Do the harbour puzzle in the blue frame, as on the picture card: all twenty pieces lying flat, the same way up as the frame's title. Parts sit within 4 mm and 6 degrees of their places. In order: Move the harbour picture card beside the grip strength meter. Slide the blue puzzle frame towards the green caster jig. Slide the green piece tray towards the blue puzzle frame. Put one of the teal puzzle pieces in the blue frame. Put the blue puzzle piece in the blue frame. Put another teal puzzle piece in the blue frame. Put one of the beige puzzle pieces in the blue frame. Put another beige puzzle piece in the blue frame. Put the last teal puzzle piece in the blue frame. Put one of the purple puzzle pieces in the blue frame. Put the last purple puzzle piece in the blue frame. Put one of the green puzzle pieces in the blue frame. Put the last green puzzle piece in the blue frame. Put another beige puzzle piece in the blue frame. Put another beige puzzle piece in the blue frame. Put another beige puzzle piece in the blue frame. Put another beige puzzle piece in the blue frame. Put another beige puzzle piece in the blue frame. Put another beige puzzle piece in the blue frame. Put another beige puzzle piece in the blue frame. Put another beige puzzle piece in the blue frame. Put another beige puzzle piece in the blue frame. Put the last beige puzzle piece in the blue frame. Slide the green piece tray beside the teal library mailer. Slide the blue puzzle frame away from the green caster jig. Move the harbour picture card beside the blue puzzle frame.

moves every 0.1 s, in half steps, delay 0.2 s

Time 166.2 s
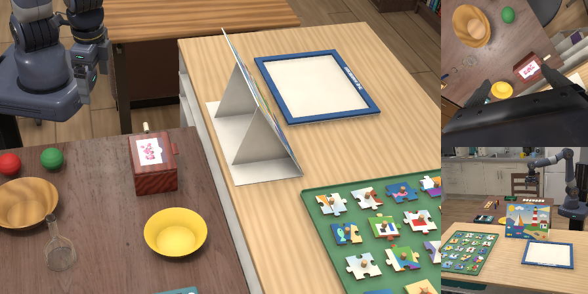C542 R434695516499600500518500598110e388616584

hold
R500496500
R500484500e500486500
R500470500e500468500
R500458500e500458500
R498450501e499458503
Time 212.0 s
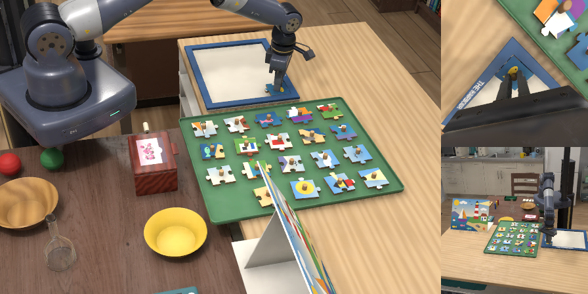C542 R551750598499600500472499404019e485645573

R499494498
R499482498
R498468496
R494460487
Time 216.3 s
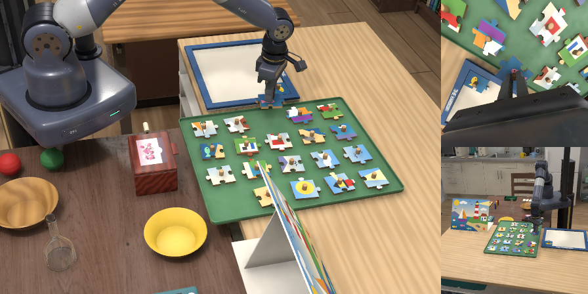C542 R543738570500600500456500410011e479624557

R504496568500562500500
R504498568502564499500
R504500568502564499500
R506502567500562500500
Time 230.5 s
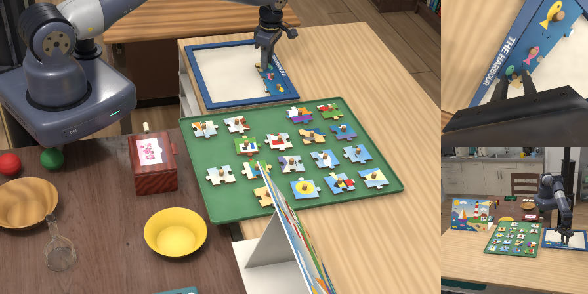C542 R544747627500600500456500410031e479651588

R517470440
R526480420500502500500
R533488402
R533494393500502500500
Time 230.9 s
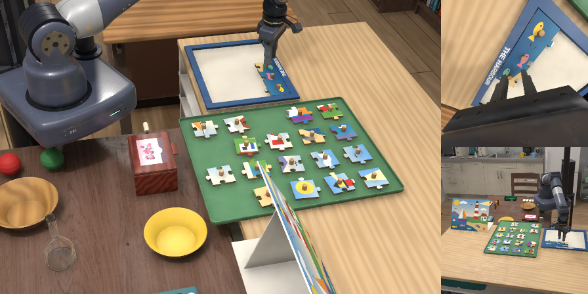C542 R547740619500600500456500410031e479644583

R534494390500502500500
R534496390500502500500
R534498390500502500500
R534500390
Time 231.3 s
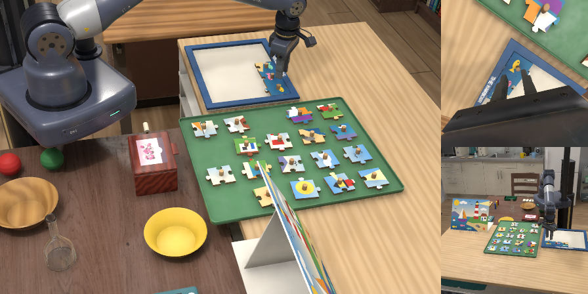C542 R555738593500600500455500411031e484639567

R536502390500502500500
R536506390
R535508392499502498500
R530512401
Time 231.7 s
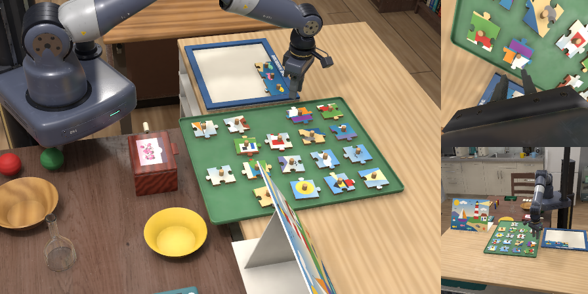C542 R562738572500600501453500411031e488641558

R526518416497502499500
R518520437498502501500
R511520460500502500500
R505514478
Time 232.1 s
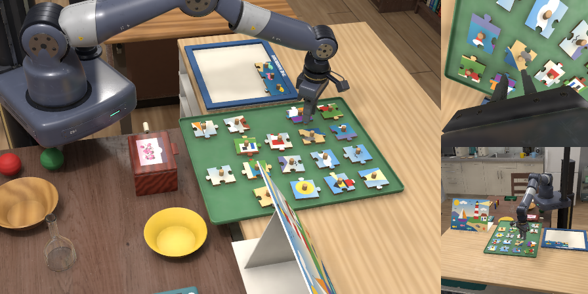C542 R569742550500600500452500412031e491648546

hold
hold
hold
hold
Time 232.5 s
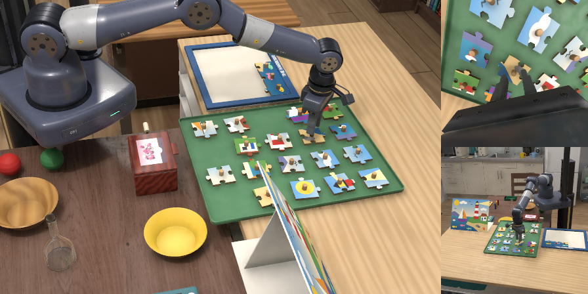C542 R571745545500600500452500413031e493653543

hold
R496498502
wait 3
R496508502
R497520503500502500500
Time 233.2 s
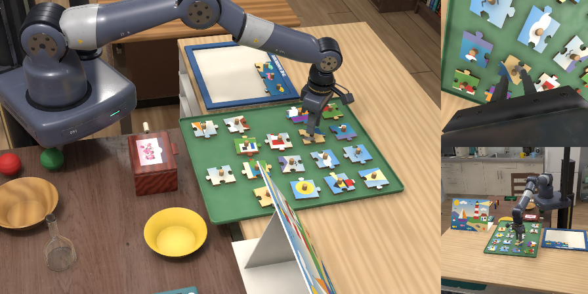C542 R571745545500600500452500413031e493653543

R496522502
R498516501
R497510499
R498506501
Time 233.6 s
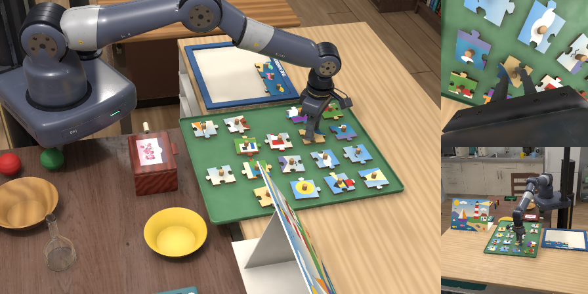C542 R571749545500600500451500413031e493655544

R497502499
hold
hold
R498498501
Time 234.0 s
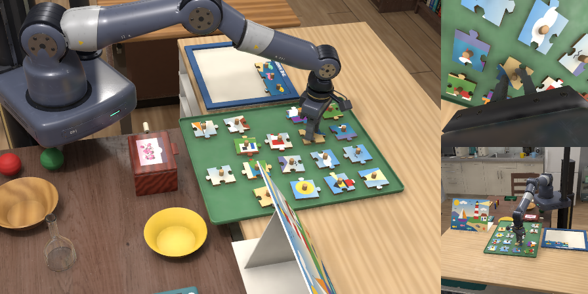C542 R571750545500600500451500413031e493656544

R498498501500500500470
hold
hold
hold
hold
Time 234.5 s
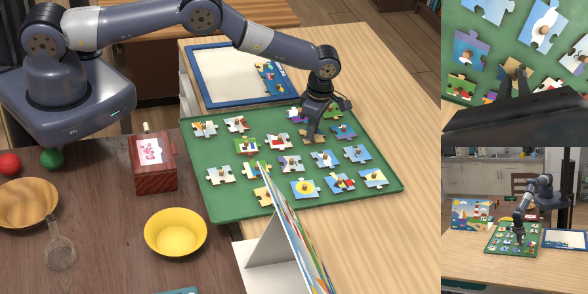C542 R571750545500600500451500413011e494656544

hold
R497496499
R496482500
R496466502
R495452513499506498500
R488446527500512500500
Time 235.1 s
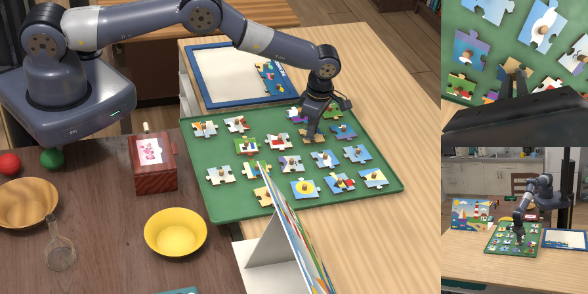C542 R570749545499600500451500413011e493655544

R480454548500520500500
R476468568500530500500
R469480591500540500500
R463486607501548502500
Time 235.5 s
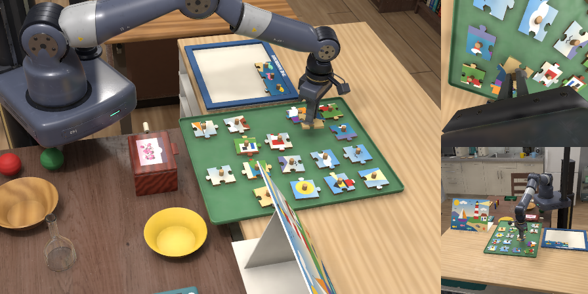C542 R569739551500600500443500418011e491646547

R461492612501550502500
R461494612500552500500
R462496609500550500500
R462496611502550499500
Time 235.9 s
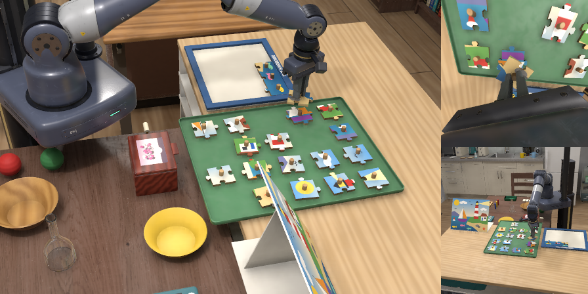C542 R562736574500600500419500442011e487640559

R461498614502552499500
R461498612501552502500
R462502609501550502500
R462504611500550500500
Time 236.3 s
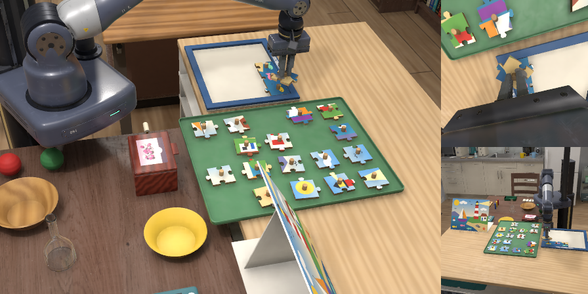C542 R554736598500600500403500477011e483639572

R462508611500550500500
R463510609502550499500
R468514594502544499500
R474518573502534499500
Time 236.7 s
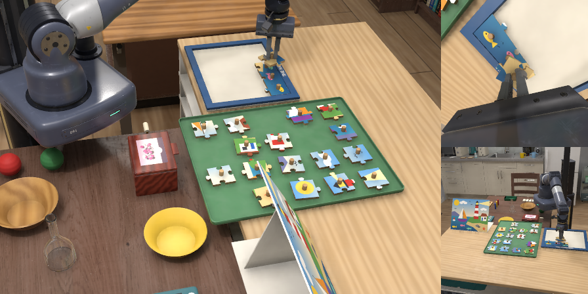C542 R546737623500600499401500515011e479645585

R482520548501522502500
R490516526501514502500
R495508513
R496504506501502497500
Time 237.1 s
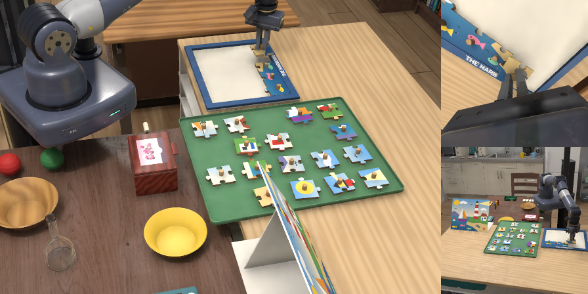C542 R541741640500600500409500540011e476654594

hold
hold
hold
hold
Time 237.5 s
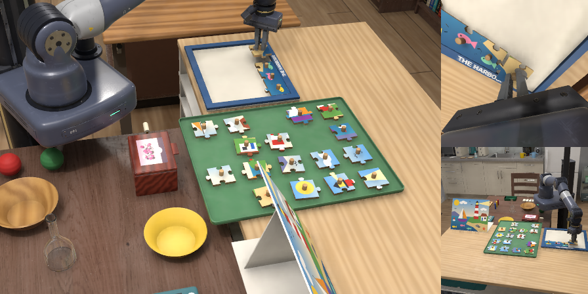C542 R540743642500600500410500543011e476655595

hold
R498498496
R500498496
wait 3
R500512496500502500500
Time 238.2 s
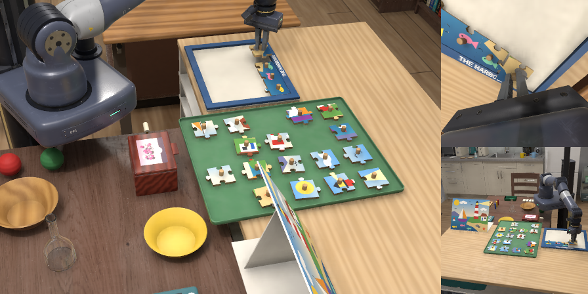C542 R541743642500600500410500543011e476655595

R502524495
R502522495
R501512497
R499508498
R497508499
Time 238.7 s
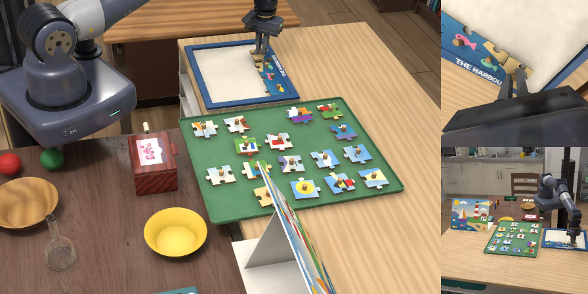C542 R541747641500600500410500544011e476658595

R497510499
R497510499
hold
R499502498
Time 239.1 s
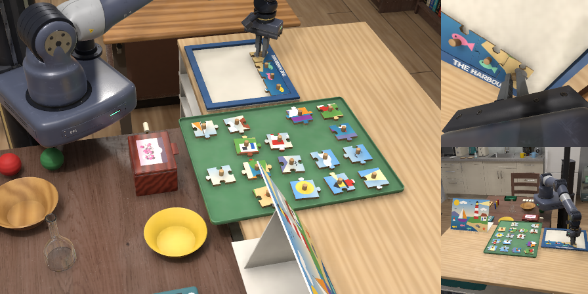C542 R541749641500600500410500544011e477660595

hold
hold
R499502498500500500519
hold
hold
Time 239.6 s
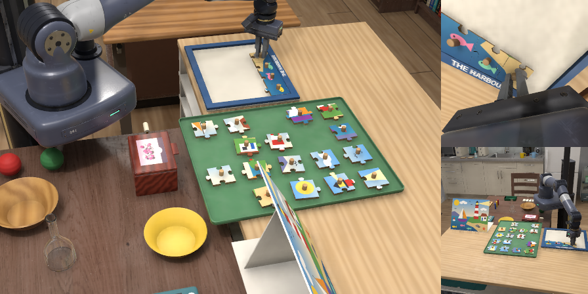C542 R541750641500600500410500544011e477660595

hold
hold
hold
R497488499
R497474499
